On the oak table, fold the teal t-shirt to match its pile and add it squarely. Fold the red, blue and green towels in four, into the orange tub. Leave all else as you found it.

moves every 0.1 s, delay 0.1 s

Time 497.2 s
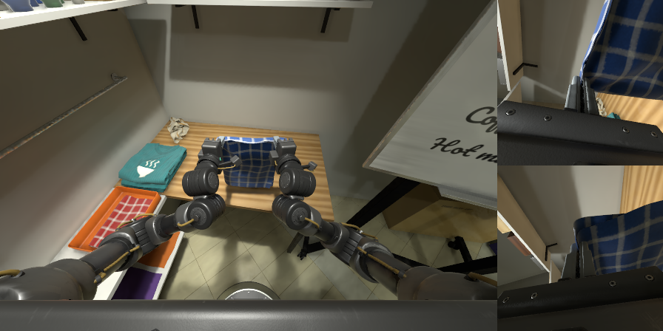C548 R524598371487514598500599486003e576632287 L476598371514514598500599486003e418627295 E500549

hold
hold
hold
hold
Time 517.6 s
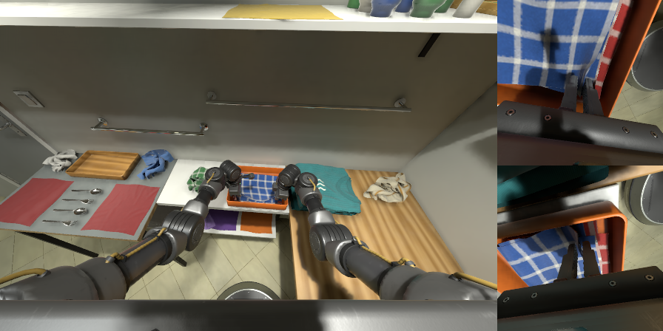C548 R536694366487599508492507401011e560631290 L488692370515599506492507401011e451624298 E500549

R500492498 L500492498
R500490499 L500490499
R500488500500500500503 L500488499500500500503
R500484500501500500500 L499484500501500500500
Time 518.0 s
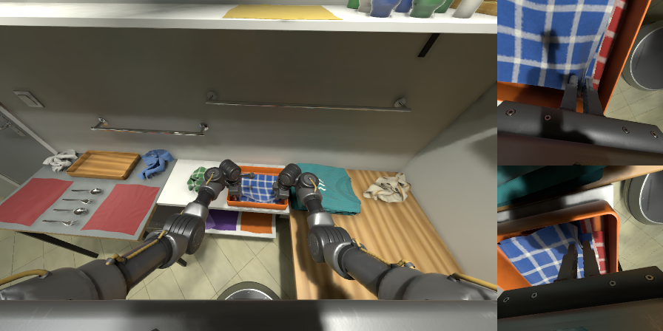C548 R536691365487599508492507401011e558631290 L488689369515599506492507401011e451625296 E500549

R499480501502500500500 L500480501502500500500
R500476502504500500500 L500477501503500500500
R500475502504500500500 L500475502504500500500
R500479501503500500500 L500479502504500500500
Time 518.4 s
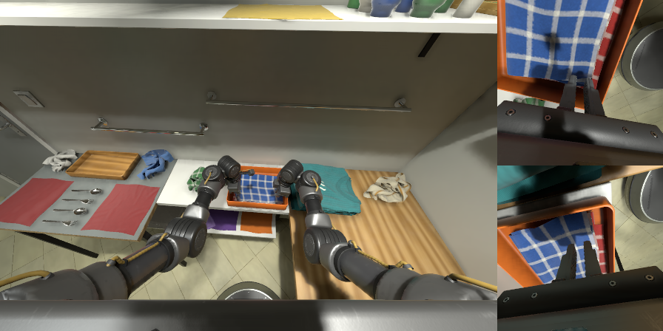C548 R536684366487598511492510401014e554632288 L488682369515598509493510401014e453627294 E500549

R499485501502500499500 L500484501
R500492501 L500492501501500500500
hold
L500500500
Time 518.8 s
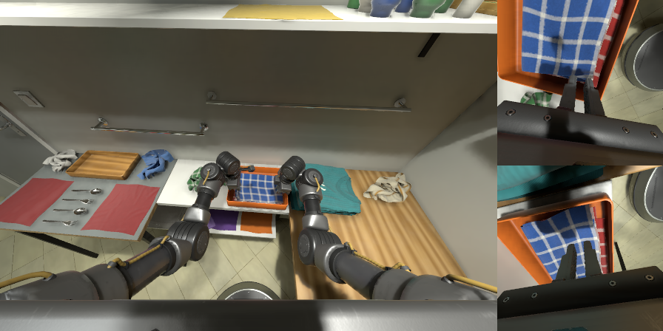C548 R536677366488598515492514401014e551632287 L488675370515598513493514401014e455627292 E500549

hold
hold
L495492501503500500503
L488483503506500500507
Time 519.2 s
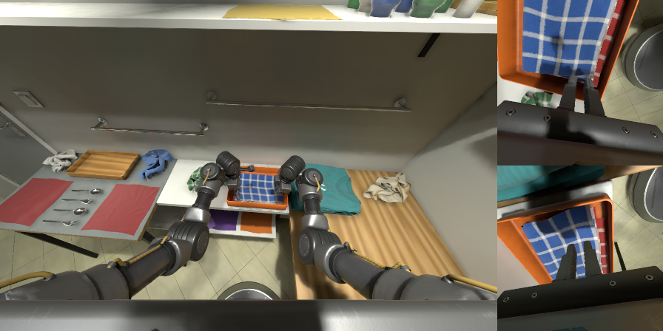C548 R536677366488598514492514401014e551632287 L487675370515598513493514401014e454627292 E500549

L479474504509499500500
L472470505512499500506
L468471506514500501500
L466474507515500501505
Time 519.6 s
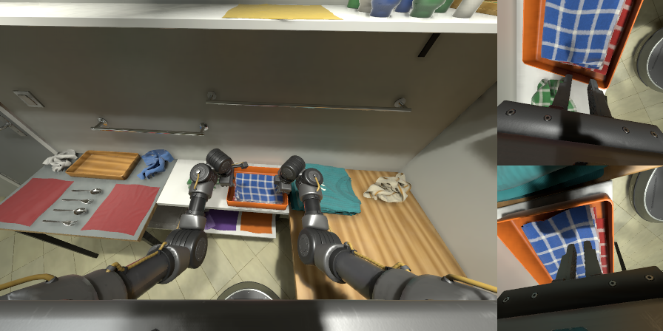C548 R536677366488598514492514401014e551632287 L479664372515595527494528404027e453631288 E500549

L464477507516499501500
L465481507516499500506
L464484507516499501500e476508488
L465486507515500501500e472508490
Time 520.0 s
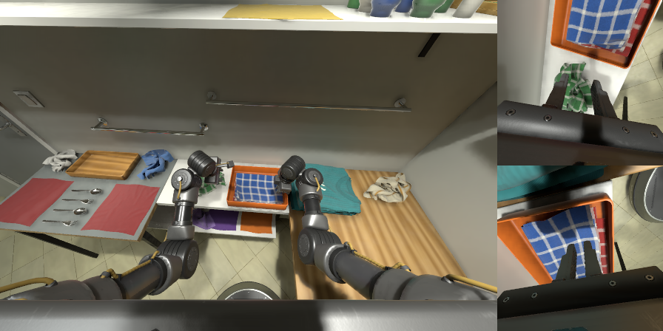C548 R536677366488598514492514401014e551632287 L465655375514587547494548413038e447635282 E500549

L471491506512500500500e472507491
L479494504509500500500e477505491
L489497502
L496499501502500500503
